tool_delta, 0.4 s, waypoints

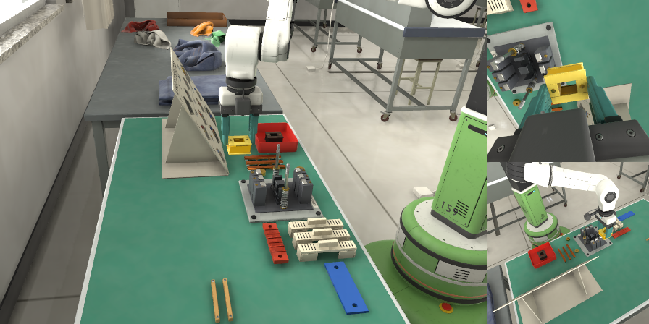R 8 448 912, 0 100 0, -99 0 -15, 54. Base. Camera 639, 2 49 87, 100 -4 0

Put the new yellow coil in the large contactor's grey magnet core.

R500500499500500500490 B409525500
